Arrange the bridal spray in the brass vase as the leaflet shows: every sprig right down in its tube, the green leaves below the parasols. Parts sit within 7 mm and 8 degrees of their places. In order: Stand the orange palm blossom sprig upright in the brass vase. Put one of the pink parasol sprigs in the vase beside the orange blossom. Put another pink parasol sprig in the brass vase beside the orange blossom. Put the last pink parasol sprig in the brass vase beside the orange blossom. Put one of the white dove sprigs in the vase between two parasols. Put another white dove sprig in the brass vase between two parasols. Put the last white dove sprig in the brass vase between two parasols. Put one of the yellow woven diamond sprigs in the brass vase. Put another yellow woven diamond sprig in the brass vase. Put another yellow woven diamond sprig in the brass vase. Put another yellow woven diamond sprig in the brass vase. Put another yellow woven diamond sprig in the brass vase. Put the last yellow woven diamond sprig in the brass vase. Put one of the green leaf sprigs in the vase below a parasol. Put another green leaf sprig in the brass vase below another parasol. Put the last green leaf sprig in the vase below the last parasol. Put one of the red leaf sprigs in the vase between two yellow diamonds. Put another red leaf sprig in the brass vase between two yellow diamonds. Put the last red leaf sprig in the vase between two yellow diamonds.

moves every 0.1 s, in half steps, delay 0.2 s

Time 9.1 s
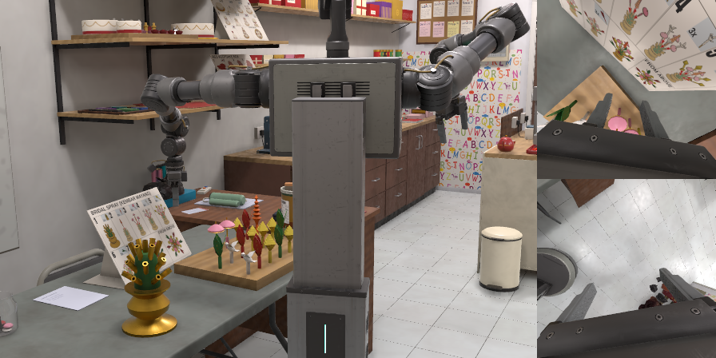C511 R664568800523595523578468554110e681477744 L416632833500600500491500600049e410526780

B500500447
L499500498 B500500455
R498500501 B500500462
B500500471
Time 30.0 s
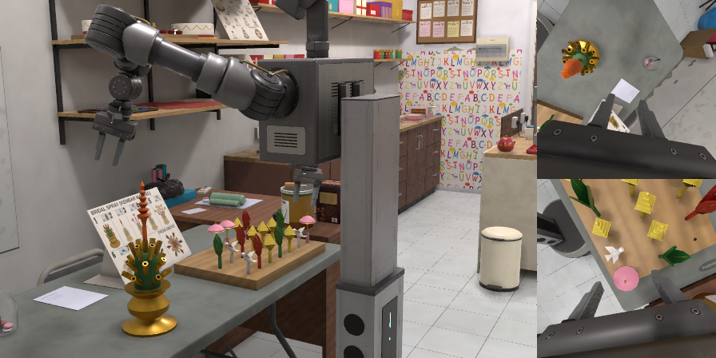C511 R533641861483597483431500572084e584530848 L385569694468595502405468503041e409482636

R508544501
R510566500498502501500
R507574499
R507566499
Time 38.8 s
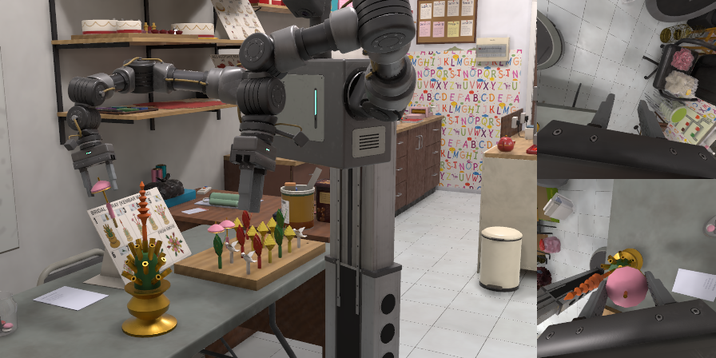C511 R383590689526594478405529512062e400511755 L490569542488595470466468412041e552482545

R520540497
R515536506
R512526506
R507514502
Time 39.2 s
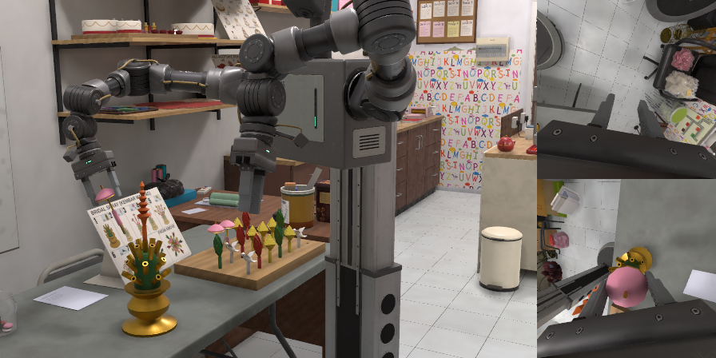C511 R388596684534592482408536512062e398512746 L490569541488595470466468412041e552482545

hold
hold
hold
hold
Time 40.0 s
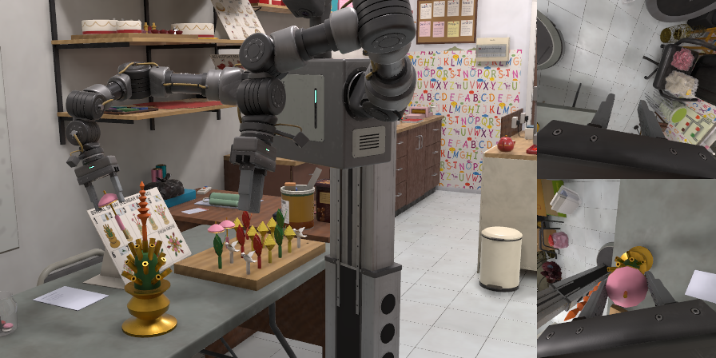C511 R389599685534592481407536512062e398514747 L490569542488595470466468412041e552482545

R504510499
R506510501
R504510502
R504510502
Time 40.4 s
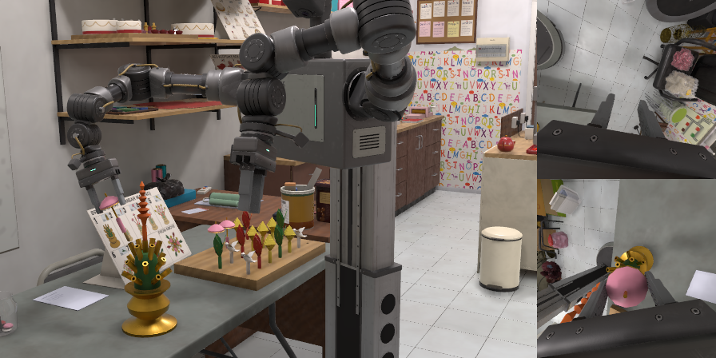C511 R390601685534592481407536512062e398516747 L490569541488595470466468412041e552482545

R504512502
R506510501
R506510501
R504510502
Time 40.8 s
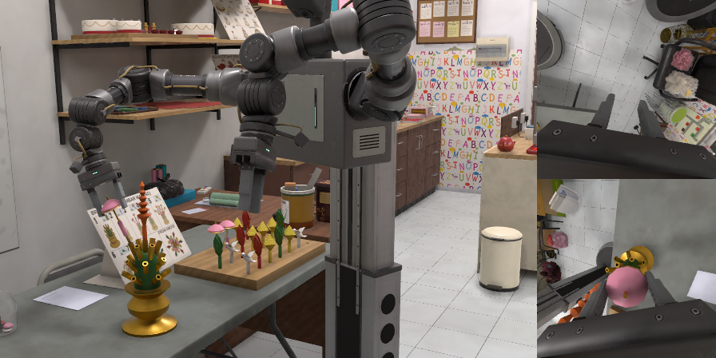C511 R391603685534592481407536512062e398517748 L490569542488595470466468412041e552482545

R504510502
R504510502
R506510501
R506510501
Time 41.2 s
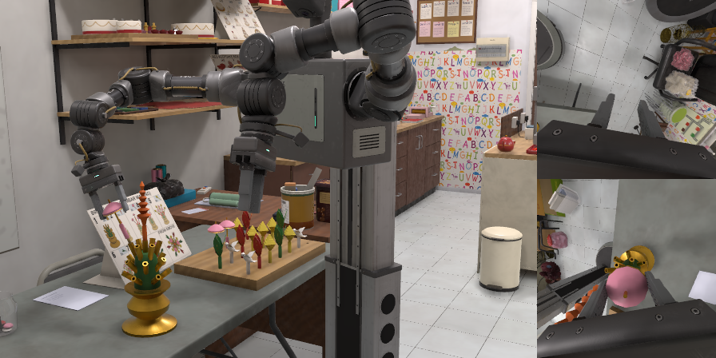C511 R392606685534592481407536512062e398518748 L490569542488595470466468412041e552482545

R503510500
R503510500
R506510501
R506510501
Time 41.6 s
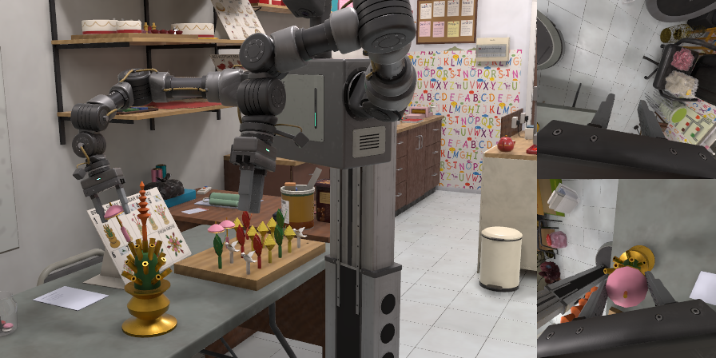C511 R392608685534592481407536512062e398520748 L490569542488595470466468412041e552482545

R504508502
R501506502
hold
hold
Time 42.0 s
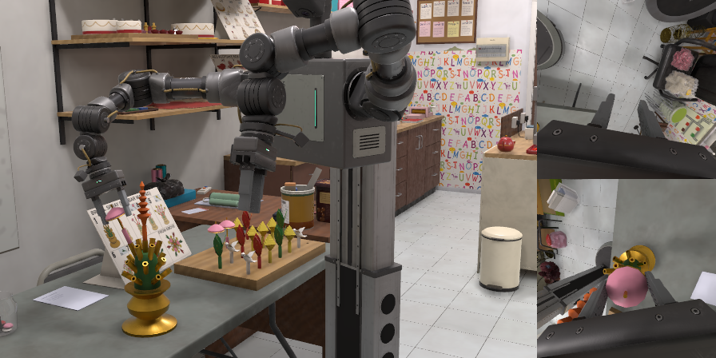C511 R393609685534592481407536512062e398520748 L490569542488595470466468412041e552482545

R500500500
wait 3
R500500500500500500514
hold
hold
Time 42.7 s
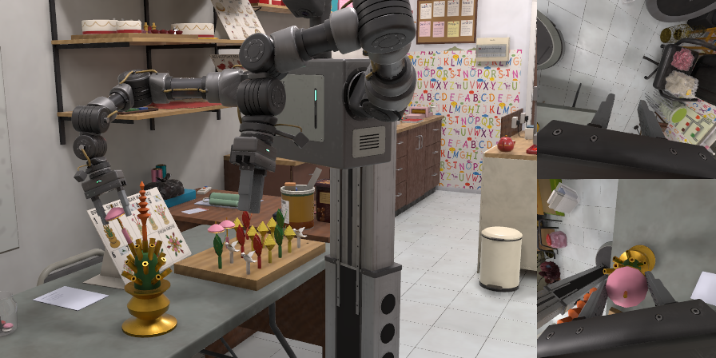C511 R393609685534592481407536512062e398521748 L490569542488595470466468412041e552482545

hold
R500496500
R494486499
R489470499
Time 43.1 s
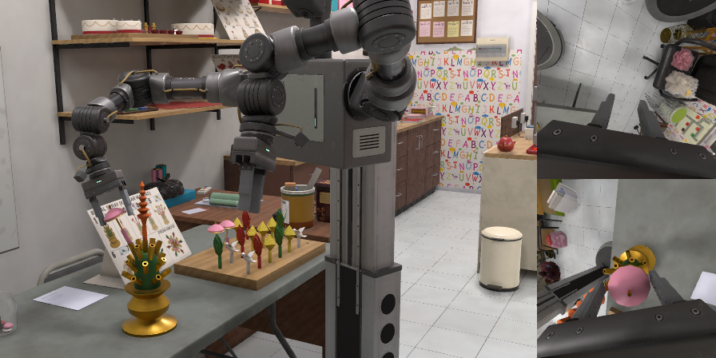C511 R393609685534592481408536512076e398521748 L490569542488595470466468412041e552482545

R482452497
R474446506500500503500
R464456526501498504500
R459478551503498508503
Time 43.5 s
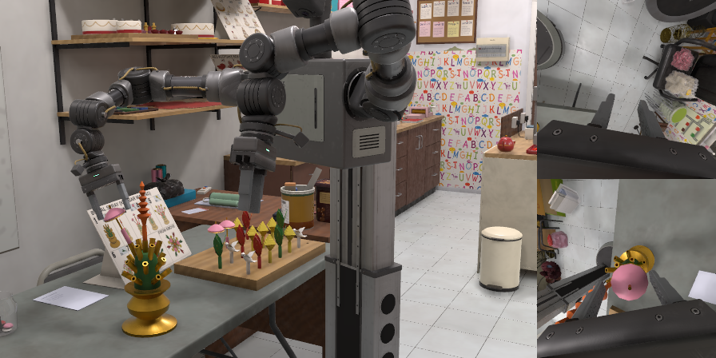C511 R391603685534592481407536512076e398517748 L490569542488595470466468412041e552482545

R455508572506498511500
R454532587507496515500
R459544589508496517500e510506541
R462552587509496518505e510510538
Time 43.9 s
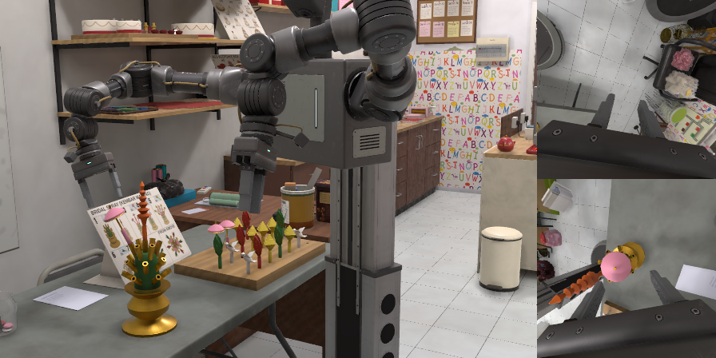C511 R382598695529594484406531511079e399514752 L490569541488595470466468412041e552482545

R465558581509494518500e507516538
R470566575509494518500
R478576571511494520500
R484582566509494518500
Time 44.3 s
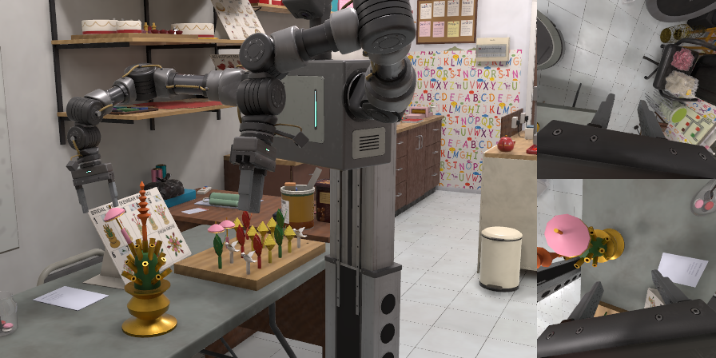C511 R374609713518598490402519509084e401516760 L490569542488595470466468412041e553482545

R493584562507494515500
R500580558504496512500
R505574555505496509500
R506562549502498506500
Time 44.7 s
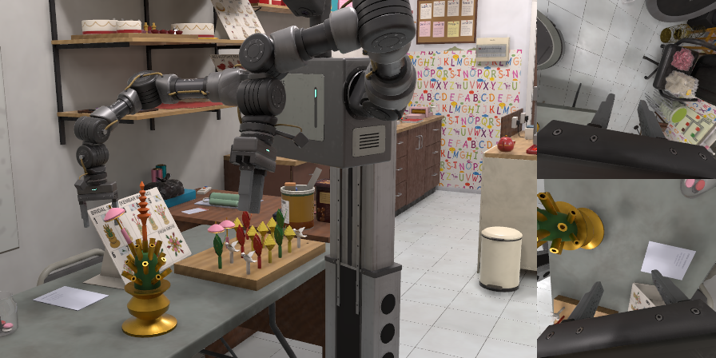C511 R371626727506600497400506505084e403524766 L490569542488595470466468412041e552482545

R506548539502498506500
R502534529
R503516513
R501504504
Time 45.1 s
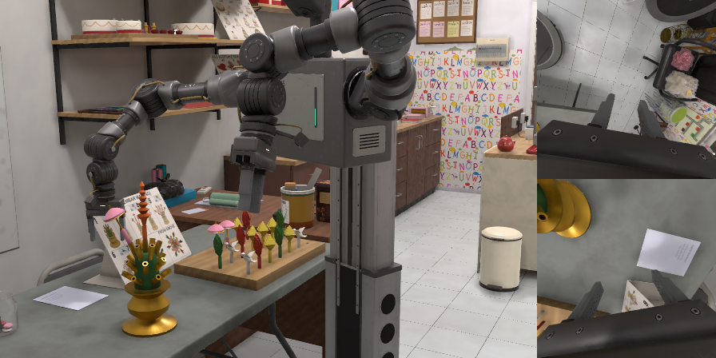C511 R372640737501600500400501503084e405530770 L490569542488595470466468412041e552482545

hold
hold
B500500498
B500500491
B500500480
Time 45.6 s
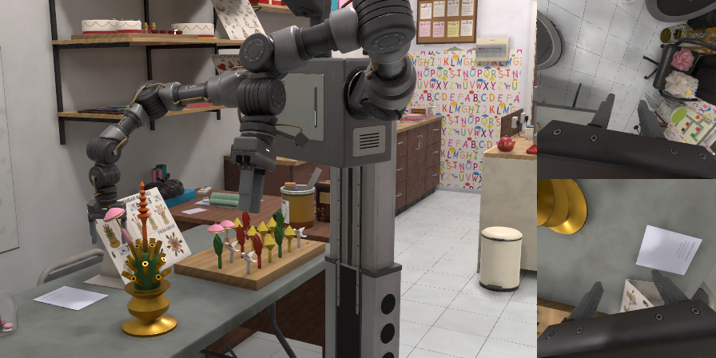C511 R372642739500600500400500503084e405531771 L490569542488595470466468412041e552482545

R500500503 B500500469
R501502504 L495498504 B500500458
R501502504 B500500448
R501502504 B500500441
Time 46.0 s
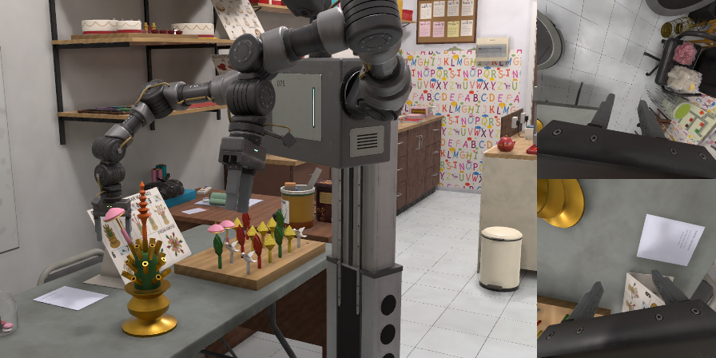C511 R375641748500600500400500509084e410531778 L482569544486595471461468414041e544482545

B500500435
L501500502 B500500429
R501498502 B500500425
B500500424
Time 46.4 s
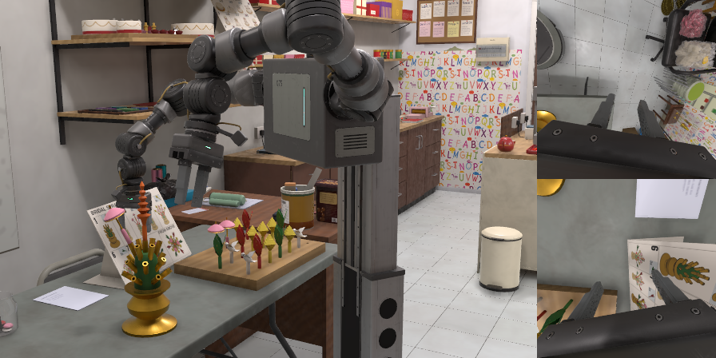C511 R388642779500600500404500526084e428531801 L456569559481595474446468422041e518482547

B500500424
B500500425
B500500430
B500500433
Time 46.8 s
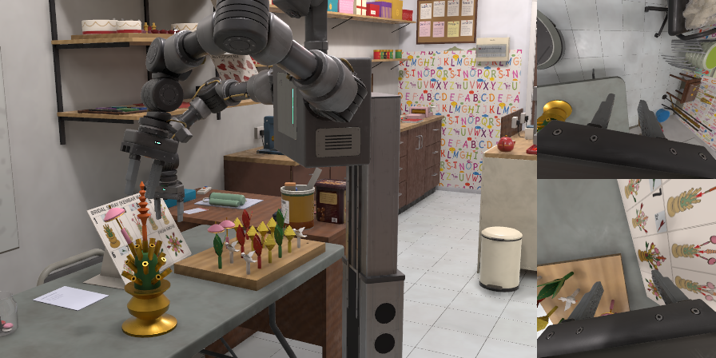C511 R412642813500600500412500548084e457531826 L428569583476595479430468437041e485482558

B500500441
B500500449
R500500497 B500500459
R499498496 B500500469
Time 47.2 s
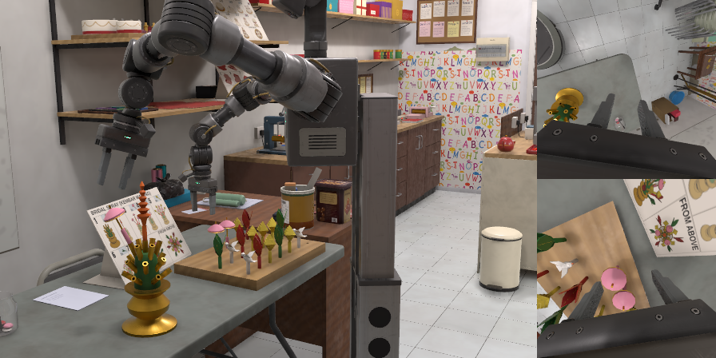C511 R440642838500600499424500565084e486531841 L408569610472595484418468452041e458482573

R498498497 L501500494 B500500480
B500500492
R498498497 L501500494
hold
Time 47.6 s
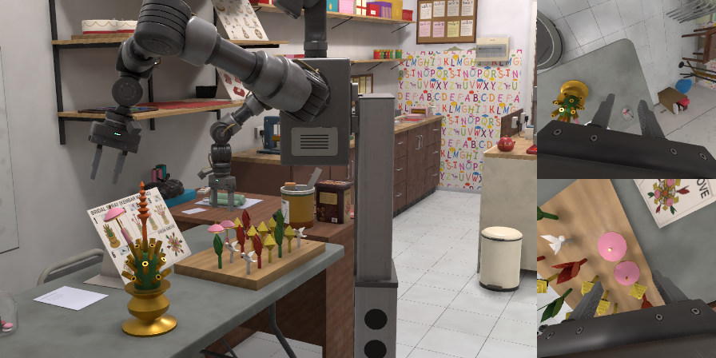C511 R455642847500600499431500572084e501531846 L401569624470595487414468461041e447482582

R499500498
hold
hold
L501500502
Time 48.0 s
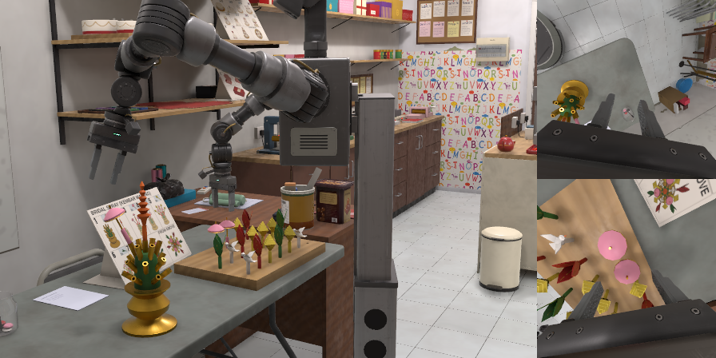C511 R455642847500600500431500572084e501531846 L400569623470595488414468461041e447482582

hold
hold
R505520503
R511542507500502500500
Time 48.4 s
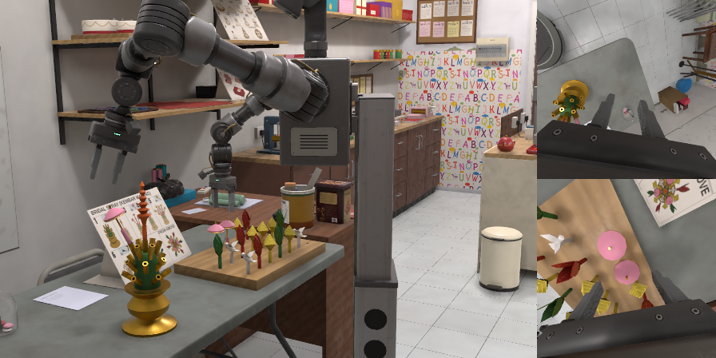C511 R455642847500600500431500572084e501531846 L401569623470595487414468461041e447482582

R512562508
R509570505
R505564503
R501546502
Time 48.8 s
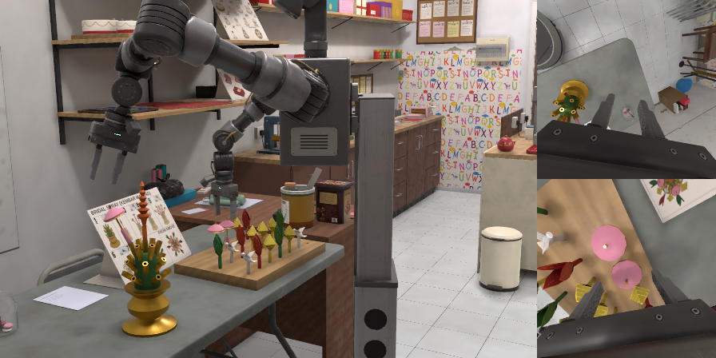C511 R457652848500600500432501573084e500536845 L401569623470595487414468461041e447482582

R499532498
R502524499
R502512499
R501504502
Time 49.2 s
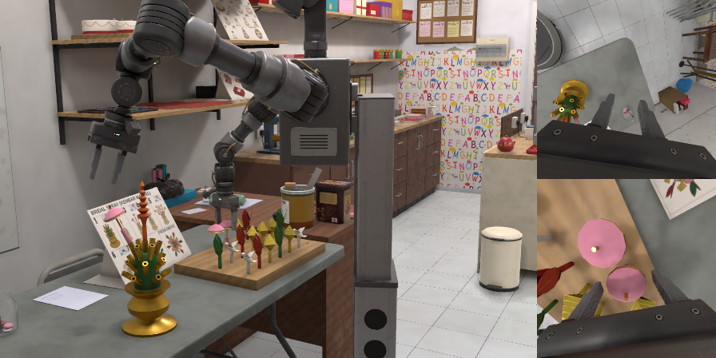C511 R457661848500600499432501573084e496543842 L401569623470595488414468461041e447482582

hold
R500500500500502500460
R500500500500502500460
R500500500500500500460
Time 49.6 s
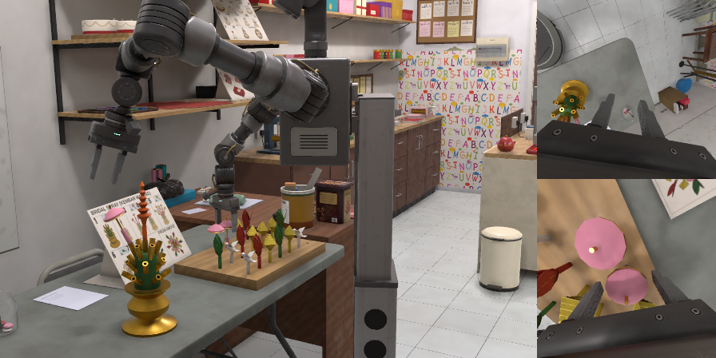C511 R457662849500600500432500573084e496544841 L401569623470595487414468461041e447482582

R502498499500500500460
R502498499500500500460
R500500500501500502490
R500500500500500500490
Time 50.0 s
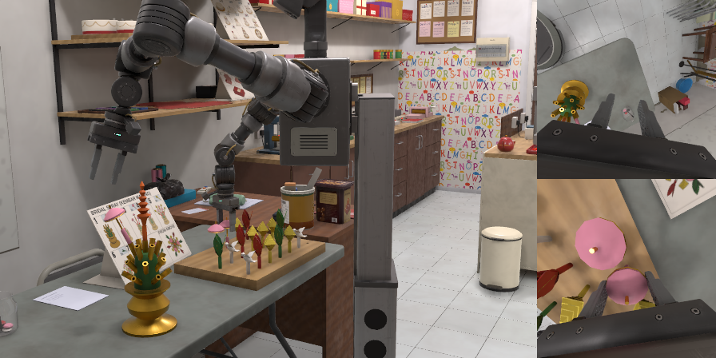C511 R457662848500600499432500573062e496544841 L401569623470595487414468461041e447482582

R500500500500500500490
hold
hold
hold
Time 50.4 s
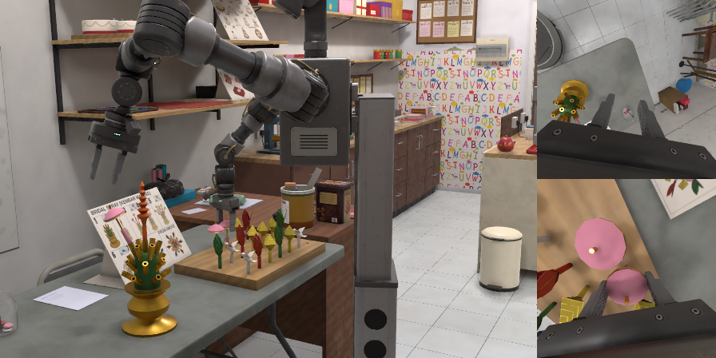C511 R457662848500600500432500573062e496544842 L401569623470595487414468461041e447482582

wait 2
R500484500
R500464500
R500440500e517454518
R502422499
R500404497
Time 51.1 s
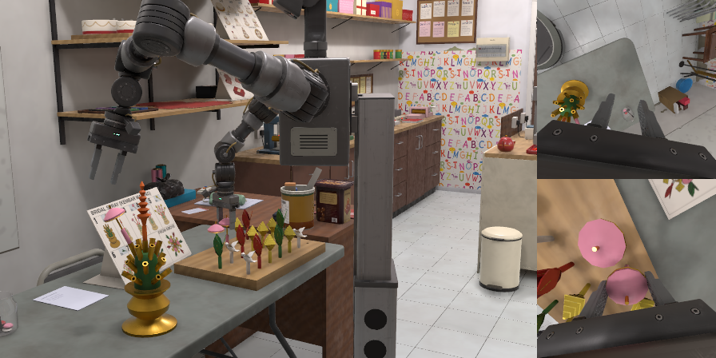C511 R457659849500600500432500573062e498542843 L400569623470595487414468461041e447482582

R501394494
R501388489
R502390483497500500500
R499394473e527452512
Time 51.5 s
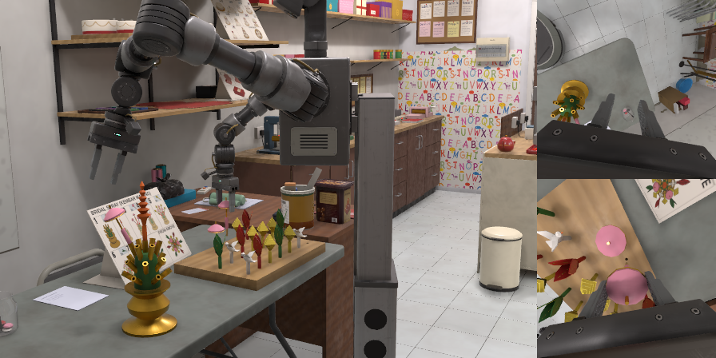C511 R457640848499600500432499573062e505530848 L401569623470595487414468461041e447482582

R496396463
R492402448
R490414433
R485428417499498498500
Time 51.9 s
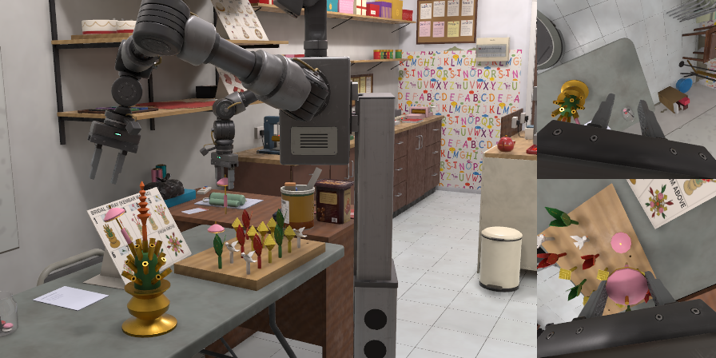C511 R457617843498600499432500573062e512520850 L401569623470595487414468461041e447481582

R481446405497498500500e459468484
R475462395e445462480
R472472394496500501500e438470473
R468480390494498502500e431480468
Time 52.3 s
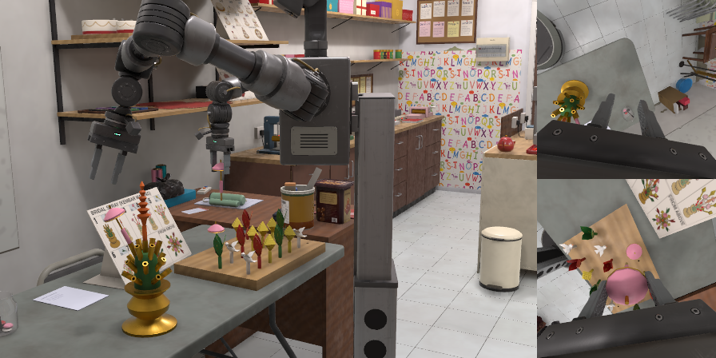C511 R454602826498600499432500573062e508514849 L401569623470595487414468461041e447482582

R468488390494496502500e429484465
R468492390492496503500e430486461
R468492392492496503500
R467492391491496505500
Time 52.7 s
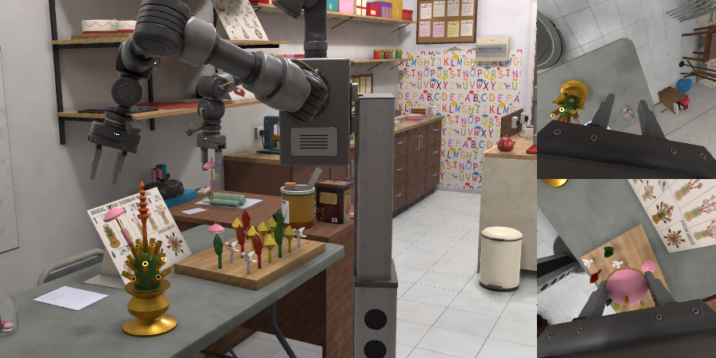C511 R447597804497600496431501572062e494509843 L401569623470595487414468461041e447482582

R467490391490496503500
R467492391490494503500
R467490391489494506500
R468490390489494506500e442494446
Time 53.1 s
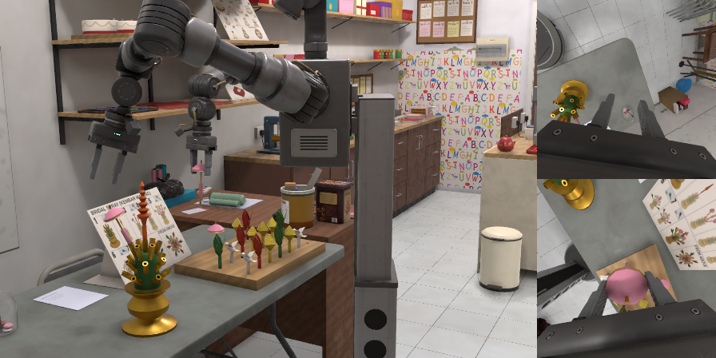C511 R440595781495599490429503570062e479507833 L401569623470595487414468461041e447482582

R470488391489494506500e445492444
R470486391488492504500e447504440
R470486391487492506500e451514439
R468484390487494506500
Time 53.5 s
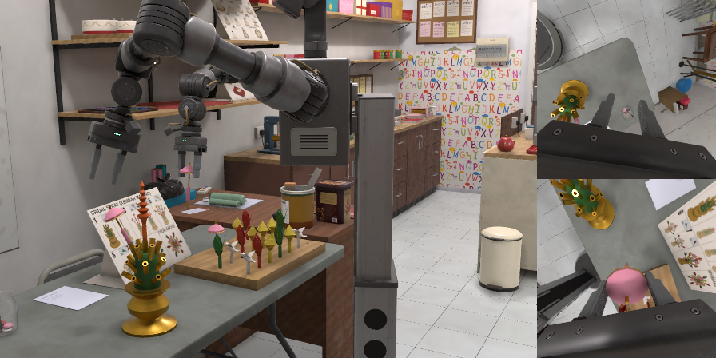C511 R433593758492598483425505566062e466507821 L400569623470595487414468461041e447482582

R468486390488494507500
R470486391488494507500
R471488393489494506500
R472500404489494506500e468510434
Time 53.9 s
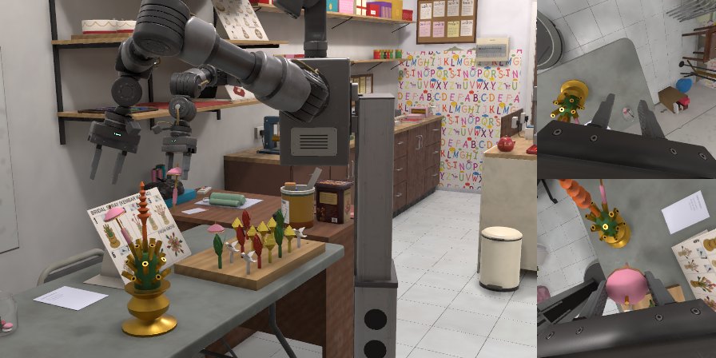C511 R426590735489596474422508562062e456509808 L401569623470595487414468461041e447482582

R476516419491494505500e474520444
R483532447e482526461
R490540472
R494538489
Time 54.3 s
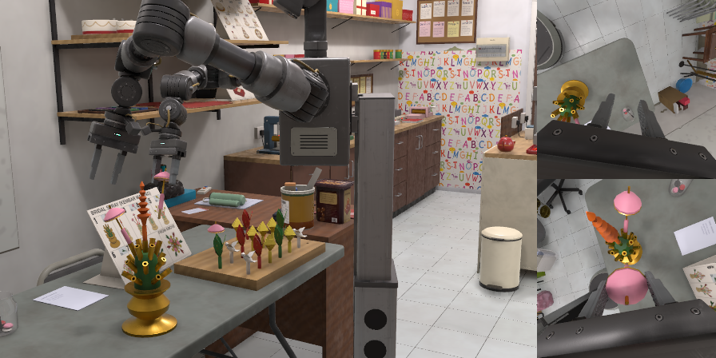C511 R420590714487593467419509558062e448511794 L401569623470595488414468461041e447482582

R498528494
R499514496
hold
hold
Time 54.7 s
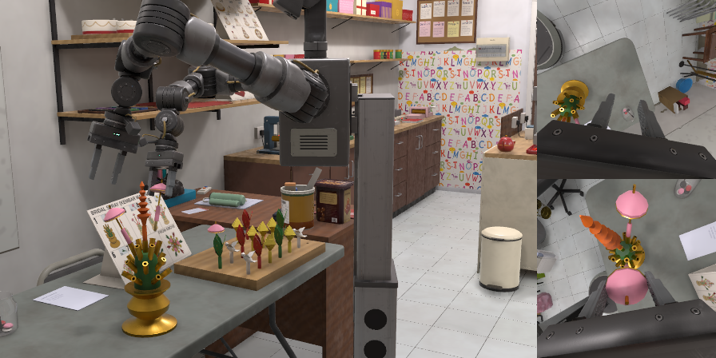C511 R419598710487593466419510557062e446517789 L401569623470595487414468461041e447482582

hold
hold
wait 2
R501500502
hold
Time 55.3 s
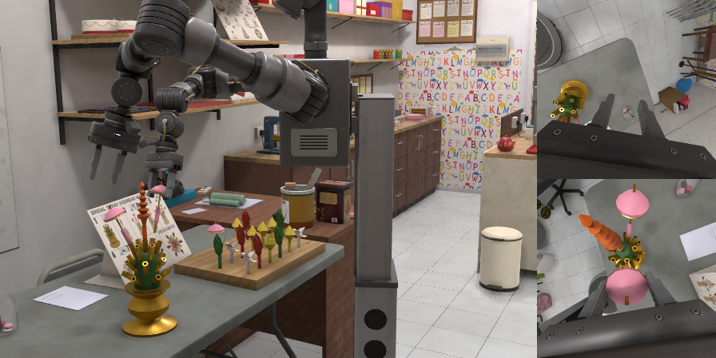C511 R419599709487593466419510557062e446517789 L401569623470595487414468461041e447482582

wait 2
R499502498498500501500
R496504498
R495506497498500501500
R496508495
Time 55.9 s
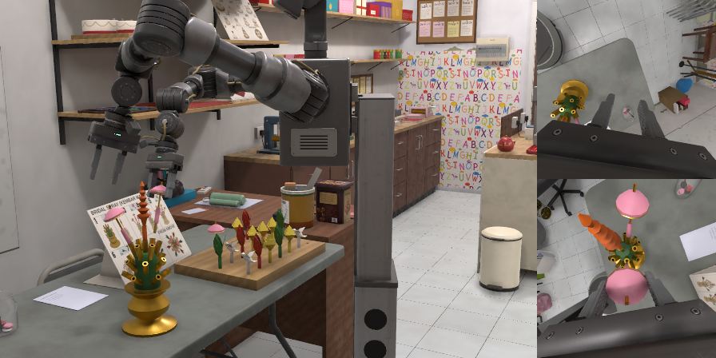C511 R418599709486593465419510557062e446518789 L401569623470595487414468461041e447482582

R499508496
R499508496
R499510496
R499510496
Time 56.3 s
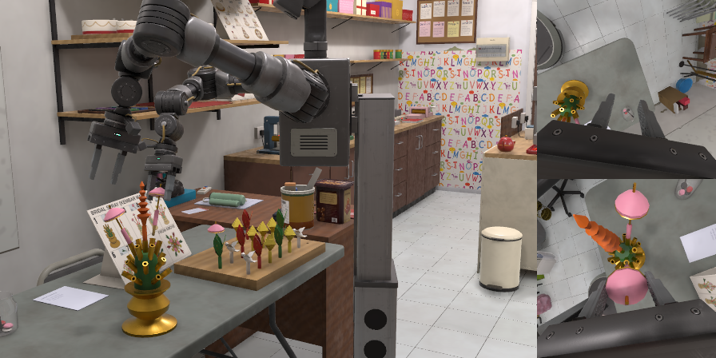C511 R418601709486593465419509557062e446519789 L401569623470595487414468461041e447482582

R500510497
R500510497
R498510497
R498508497
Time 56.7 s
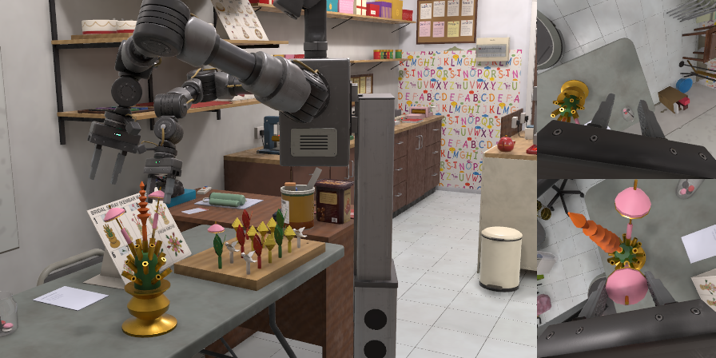C511 R417603708486593465419510557062e446521788 L401569623470595487414468461041e447482582

R498508497
R499510496
R499510496
R499510496
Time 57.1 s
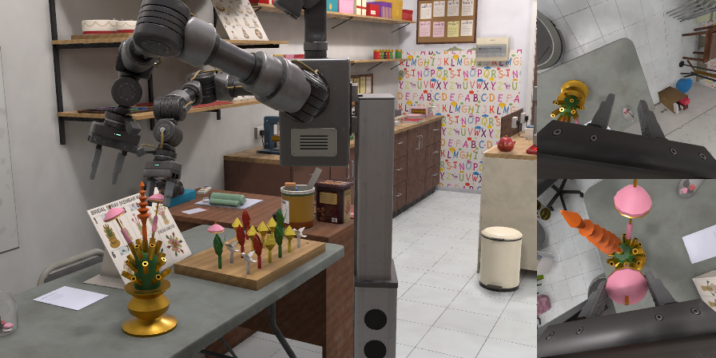C511 R417605707486593465419510557062e446522787 L401569623470595487414468461041e447482582

R500510497
R500510497
R499508496
R499508496
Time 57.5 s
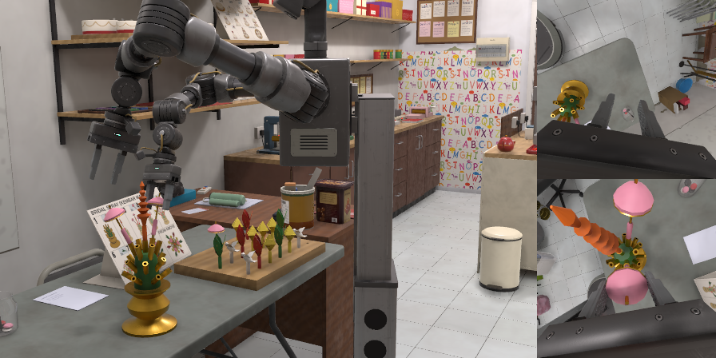C511 R417607706486593465419509557062e445524786 L401569623470595488414468461041e447482582

R498508497
R498510497
R500508497
hold
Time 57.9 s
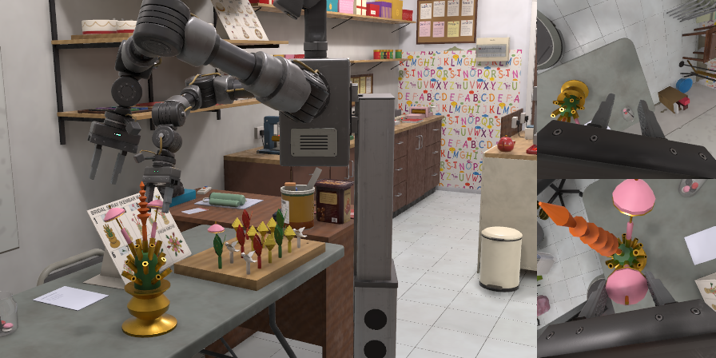C511 R416609705486593465419510557062e445525785 L401569623470595487414468461041e447482582

hold
hold
R499500498
hold
hold
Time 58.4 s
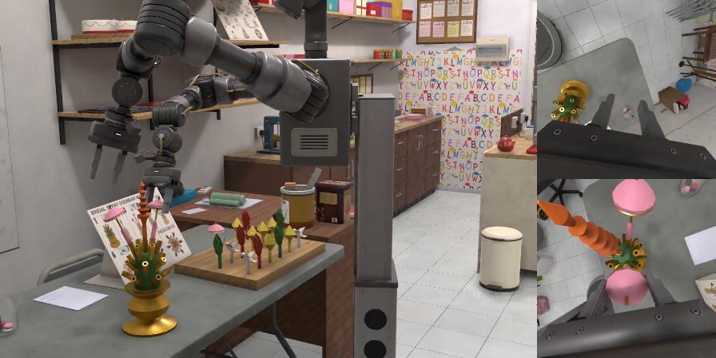C511 R416609705486593465419509557062e445526785 L401569623470595487414468461041e447482582

hold
R500500500500500500500
hold
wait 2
R500500500500500500515
